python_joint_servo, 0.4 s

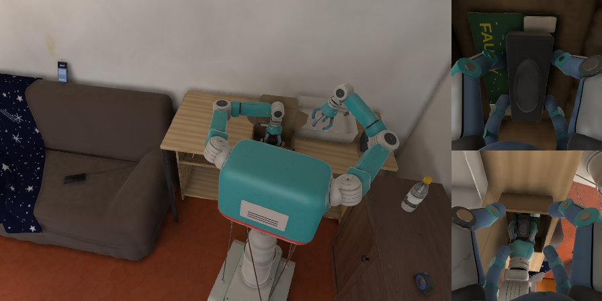R joints 90 43 -50 84 101 -98 -87, 498 -100 220, 0 31 -95, -87 48 15, 66, tips 0 -40 123, 40 0 123, 0 39 123, -39 0 123. L joints 82 40 -69 95 -93 91 129, 470 118 38, 0 0 -100, 53 85 0, 68, tips 0 42 123, 37 0 123, 0 -39 124, -40 0 123. Torso joints 383. Base. Camera -801 -102 1155, 67 27 -69, 39 -92 2
right.servo_j([1.571, 0.751, -0.872, 1.470, 1.768, -1.704, -1.512])
right.gripper.move(0.066)
right.move_thumb(0.000, -0.040, 0.123)
right.move_index(0.040, 0.000, 0.123)
right.move_middle(0.000, 0.039, 0.123)
right.move_ring(-0.039, 0.000, 0.123)
left.servo_j([1.427, 0.704, -1.211, 1.664, -1.627, 1.584, 2.250])
left.gripper.move(0.068)
left.move_thumb(0.000, 0.042, 0.123)
left.move_index(0.037, 0.000, 0.123)
left.move_middle(0.000, -0.039, 0.124)
left.move_ring(-0.040, 0.000, 0.123)
torso.move(0.383)
base.move(0.000, 0.000, 0.000)

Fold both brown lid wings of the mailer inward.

right.move_middle(0.000, 0.040, 0.123)
right.move_ring(-0.040, 0.000, 0.123)
left.servo_j([1.434, 0.705, -1.206, 1.661, -1.620, 1.590, 2.248])
left.gripper.move(0.069)
left.move_thumb(0.000, 0.040, 0.123)
left.move_index(0.041, 0.000, 0.123)
left.move_middle(0.000, -0.042, 0.124)
left.move_ring(-0.041, 0.000, 0.123)
base.move(0.000, 0.000, 0.001)
